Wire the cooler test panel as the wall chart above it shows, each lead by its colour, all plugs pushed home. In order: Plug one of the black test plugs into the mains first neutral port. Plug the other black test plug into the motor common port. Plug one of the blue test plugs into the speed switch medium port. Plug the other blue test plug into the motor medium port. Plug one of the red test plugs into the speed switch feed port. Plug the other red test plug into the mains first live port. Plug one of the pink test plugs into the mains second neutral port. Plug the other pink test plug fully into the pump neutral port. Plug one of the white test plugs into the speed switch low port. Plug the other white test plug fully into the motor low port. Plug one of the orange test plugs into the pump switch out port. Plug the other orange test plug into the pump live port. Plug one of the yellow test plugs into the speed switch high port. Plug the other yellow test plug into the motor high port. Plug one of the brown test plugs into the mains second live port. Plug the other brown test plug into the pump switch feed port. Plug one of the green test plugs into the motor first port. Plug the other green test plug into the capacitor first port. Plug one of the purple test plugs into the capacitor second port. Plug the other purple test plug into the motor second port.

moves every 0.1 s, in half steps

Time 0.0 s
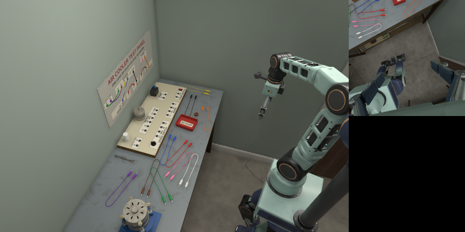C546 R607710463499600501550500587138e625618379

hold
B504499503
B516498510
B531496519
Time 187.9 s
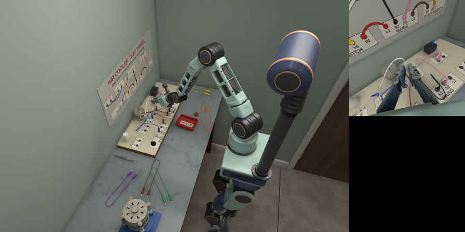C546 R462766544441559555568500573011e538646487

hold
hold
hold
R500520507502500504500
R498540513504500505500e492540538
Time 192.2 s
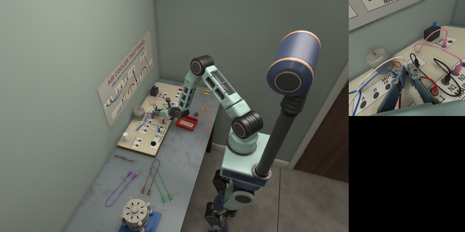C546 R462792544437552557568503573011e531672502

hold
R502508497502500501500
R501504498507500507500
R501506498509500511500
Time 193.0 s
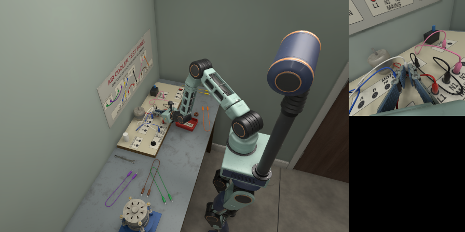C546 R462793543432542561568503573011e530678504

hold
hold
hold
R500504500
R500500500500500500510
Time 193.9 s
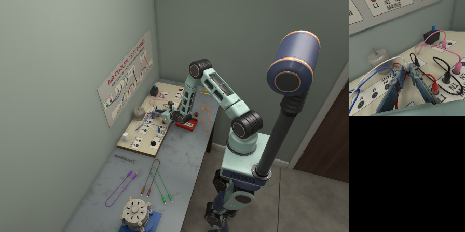C546 R462793543432542561568503573018e530678504

R500498500492500490500
R500496500484500480500e511450483
R499492502481500475500
R500494500479500474500
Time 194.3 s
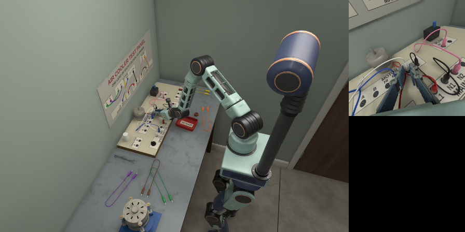C546 R462792543438555556568502573018e531670501

R498494499479500474500
R500496500481500475500
R501496503481500475500
R500496500479500477500
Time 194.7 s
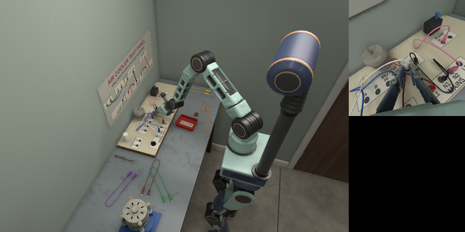C546 R462791544450573546568500573018e530661494

R499496497488500485500
R501498498496500495500
hold
R502502501500500500491
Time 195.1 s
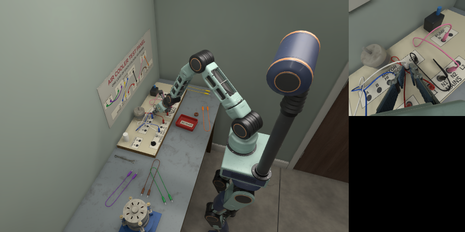C546 R462791543455579542568500573018e529658491

R500502500500500500491
R500500500500500500491
R500500500500500500494
R500500500500500500494
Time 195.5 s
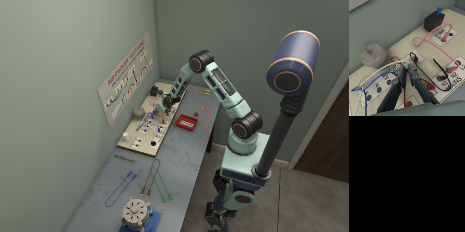C546 R462791543455579542568500573011e529659491

R500500500500500500494
hold
hold
R503508499503500502500
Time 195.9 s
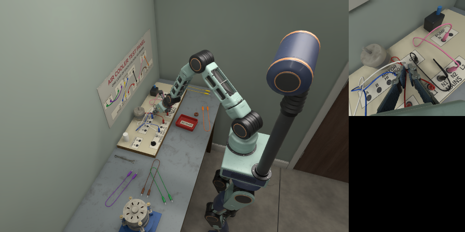C546 R462791543455579542568500573011e529659491

R504514498506500506500
R504520498504500505500
R504522498
R505524496
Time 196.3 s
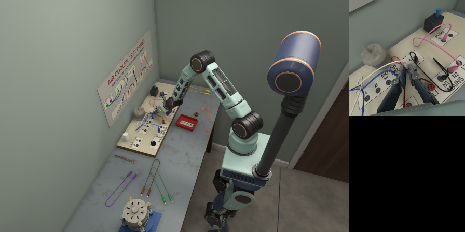C546 R462792543451575545568500573011e530661494

R505528496
R505530496
R505532496
hold
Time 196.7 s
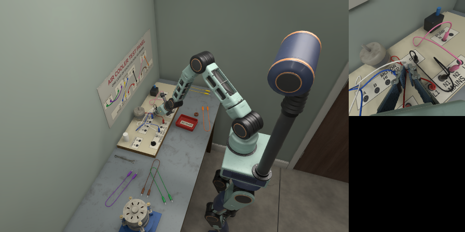C546 R462793543451574546568500573011e529662494

R504526498
R503524499
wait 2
R504522498
R503512499
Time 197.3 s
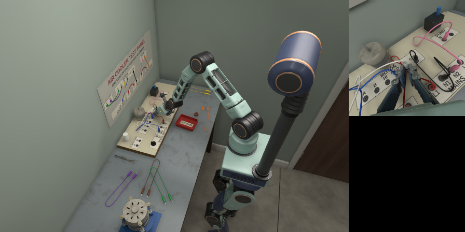C546 R462793543451574546568500573011e529662494

R502504501
R500500500
R499496502
hold
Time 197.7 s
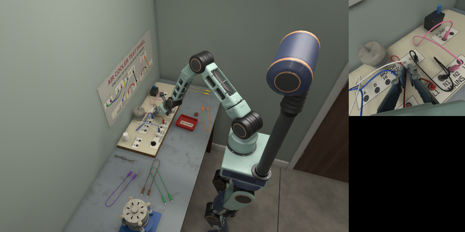C546 R462793543453576544568500573011e529661493

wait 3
R501494503
R501492503
hold
hold
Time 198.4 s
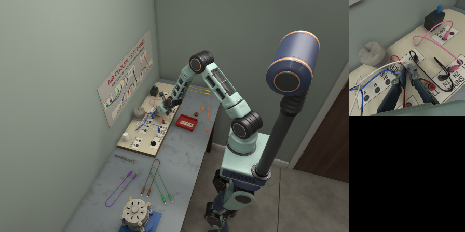C546 R462793543453577543568500573011e529661493

R501492503502500501511
hold
hold
hold
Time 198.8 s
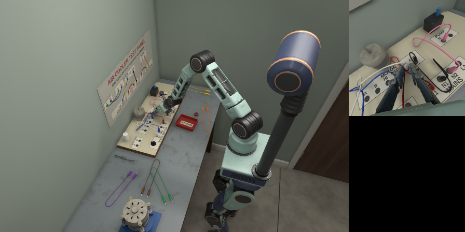C546 R462792544453576544568500573022e530660493

R499502497
R503480495
R508456491
R513436487
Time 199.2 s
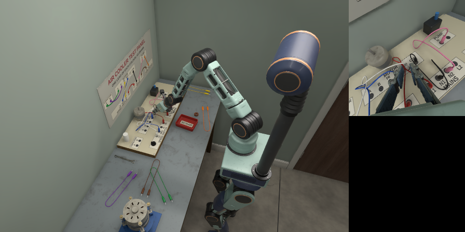C546 R464786542453576544568500573022e531656491

R514426486
R515428484498492496500
R516436479494482491500
R516458479489474488500
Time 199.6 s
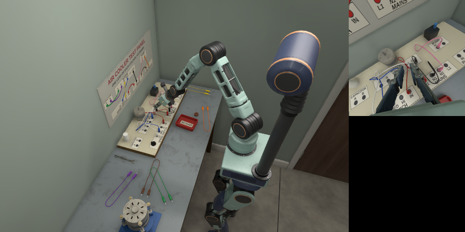C546 R467771538452579538561500579022e539644484

R513474480488468485522
R514482483491466484500
R513484480491466484500
R513484480491466484500
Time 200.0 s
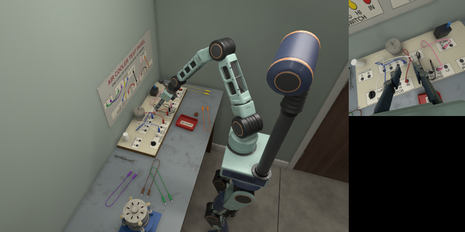C546 R470767534455587520540500592044e550641488

R513484480492468483500
R513484480493468481500
R513484480495466482500
R515486481495466482500e497498501
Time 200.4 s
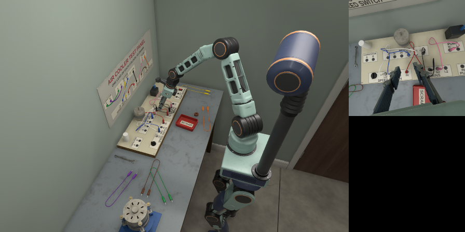C546 R473763529464593506516500599044e554641490

R515486481496468481500e491498496
R512484479499468480500
R513484480501468481500
R515482481502468482500
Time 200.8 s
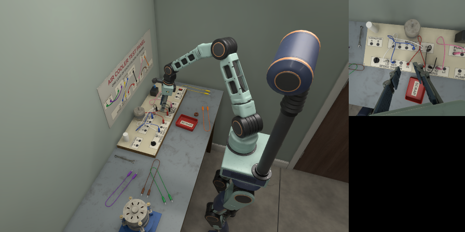C546 R476760525478598498491500600044e552640488

R515484481502468482500
R513484480503468481500
R514484483503468481500
R515484484505466482500
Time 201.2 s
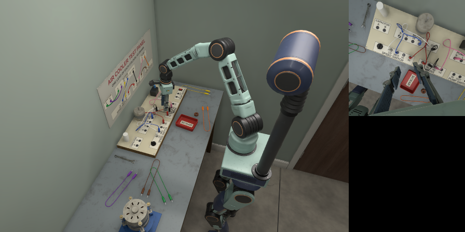C546 R479756521492600497467500594044e549640486

R519486486507468483500
R524488489508468484500
R528492494508468484500
R532498502508468484500
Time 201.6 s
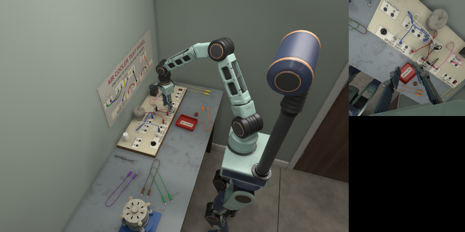C546 R485754519504600503445500584044e548638483

R536502507509468487500
R543504512511468488500
R548506515509470489500
R550510519509470489500
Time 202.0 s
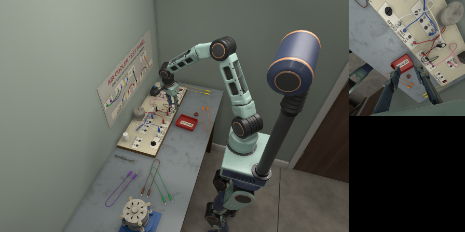C546 R494755522512599512427500568044e549636480

R553512525511470491500
R556516528510470492500
R561518531510470492500
R567522537512470493500
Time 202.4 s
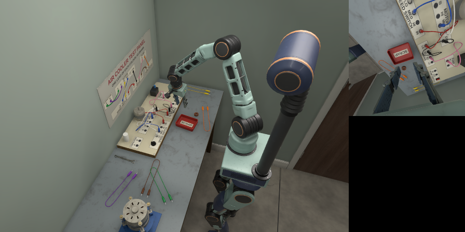C546 R507759528514596523413500550044e553633479

R567524540512470493500
R569524541511472495500
R571526542512472496500
R571526545512470496500
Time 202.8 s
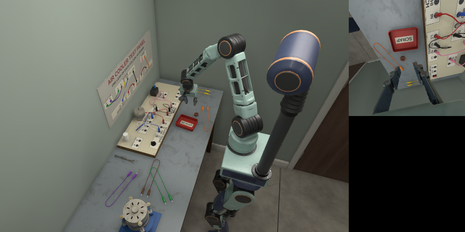C546 R523765538511593534404500529044e557631478

R571526545511470498500e522498507
R571526545511472498500e516500508
R568526543511472498500e506502506
R554520534510476499500e499504504
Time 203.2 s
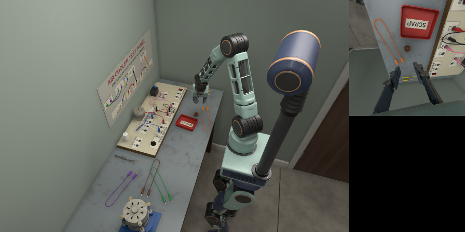C546 R537770547504590543400500508044e561632480

R541514525507484500500
R523508513506490499500
hold
hold
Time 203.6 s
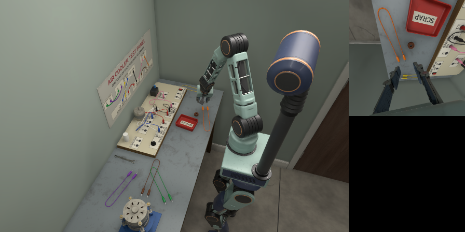C546 R542772549501589545400500502044e561632481

hold
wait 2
R500502500
hold
R500502500
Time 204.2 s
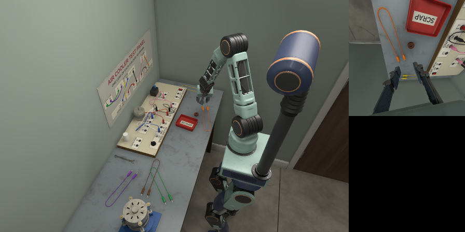C546 R542772549501589546400500502044e561632481

hold
hold
hold
B500496500
B500488500
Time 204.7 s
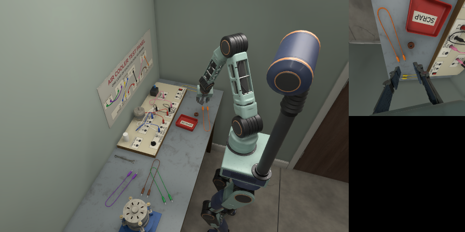C546 R542772550501589546400500502044e561632482

B499479500
B499475500
B499476500
B500482500
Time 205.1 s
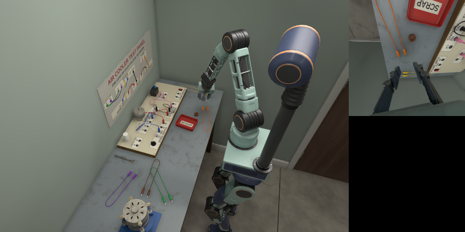C546 R545772559501589546400500502044e564632491

hold
hold
hold
hold
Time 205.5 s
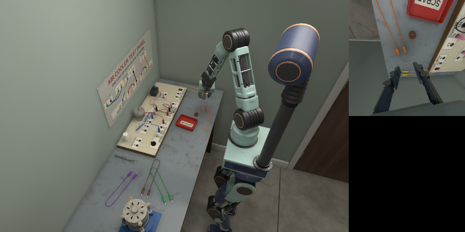C546 R546772561501589546400500502044e565632492

hold
hold
R482502512507500500500
R460508528514500500500
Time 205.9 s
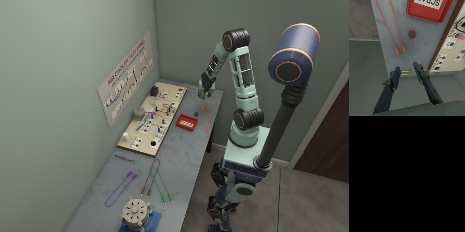C546 R544772562501588547400500502044e564633493

R437514540522500500500
R430516547530500498500
R447524537536500500500
R476532518536498500500
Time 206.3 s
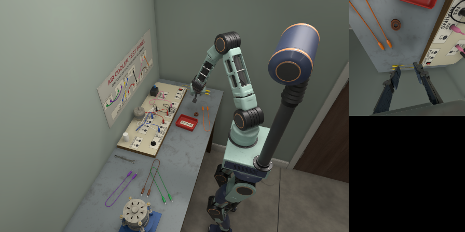C546 R532776570503577564400501503044e557642502

R520538487529498503500
R559540462521498502500
R569546454516500501500
R559554462512500501500
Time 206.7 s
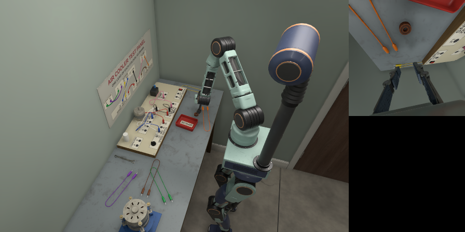C546 R541785565501564576400500502044e555654513

R537554477507500500500e497568548
R517542492
R504524498
hold
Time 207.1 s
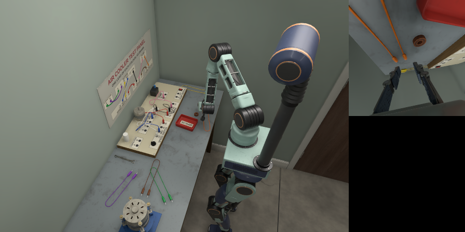C546 R546794561501562579400500502044e554665520

hold
R500500500500500500500
R500500500
R500502500500500500478
R500512500
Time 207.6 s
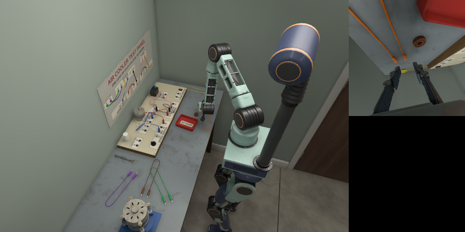C546 R546795561501562579400500502039e554665520

R499524502501498498500
R497530501
R498528499
R500524500
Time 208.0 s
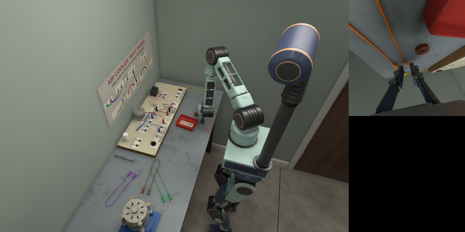C546 R546801561501561579400501501022e552671523

R500520500
hold
hold
hold
R500500500500500500478
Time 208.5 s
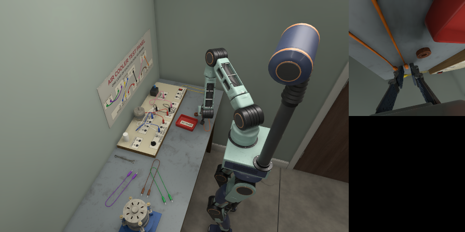C546 R545803561501561579400501501022e551674524

hold
hold
hold
hold
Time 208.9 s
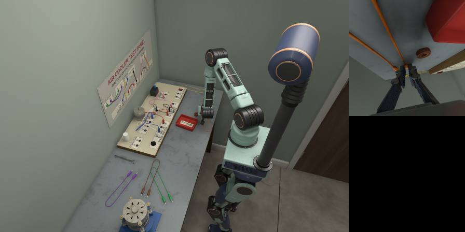C546 R545803561501561579400501501011e551674524

hold
hold
hold
R502476501
R502450501497502501500
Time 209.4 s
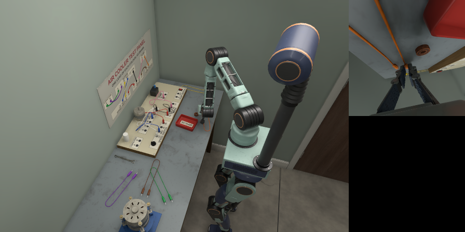C546 R546799562501562579400501501011e552672523

R503428499493506500500e528408461
R504418501487512501500
R508428503480520501500
R509448504476524501500
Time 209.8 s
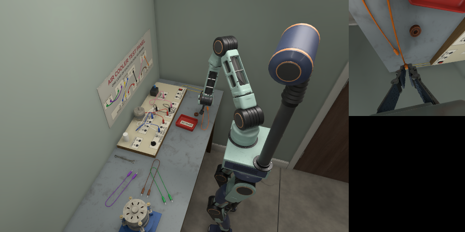C546 R547784562509570571401500512011e558651512

R508460503474526502500
R509464501475526505500
R507464500474526507500
R508466503474526507500
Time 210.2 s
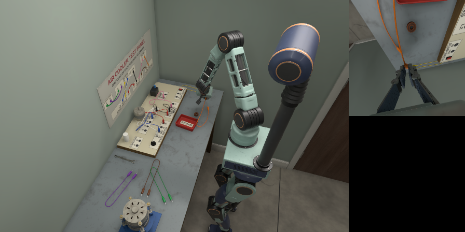C546 R549776562517583553405500531011e561639500

R507466504475526509500e533476479
R508466503476528511500e549484494
R509466501475526512500e554488502
R507466500475526512500e553494507
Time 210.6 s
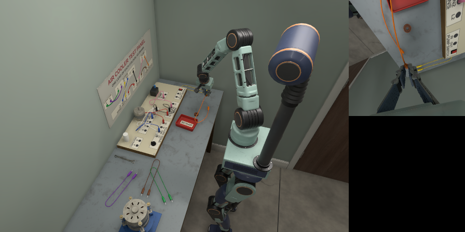C546 R550768563519592534413500549011e570634497

R502468504477526513500
R498474506476526515500
R491480511476526518500
R485482516478526519500
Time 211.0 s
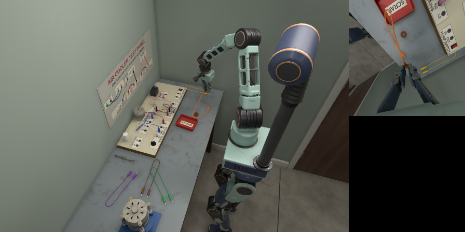C546 R549762565512598514424500565011e579636501

R478488522481524518500
R472494527481524518500
R465500532481526521500
R458504537483526522500
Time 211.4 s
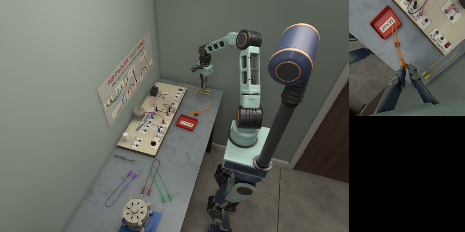C546 R542761571498600499438500578011e584643509

R452508540486524522500
R447512544486524522500
R444514549486526524500
R441516549488526526500
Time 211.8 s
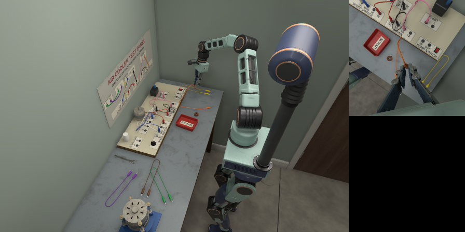C546 R530763581480597489454500589011e585655520

R441516549490526527500
R441516549491524525500
R441516549492524526500
R441520549494526527500
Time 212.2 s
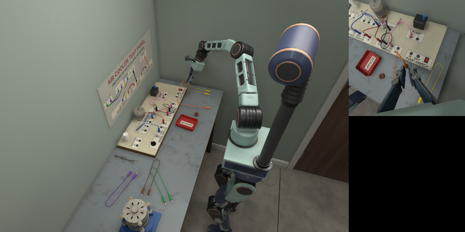C546 R517767592460591487470501595011e585670529

R445532547494526527500
R448546542495524526500
R460562528498518521500
R473572518500514514500
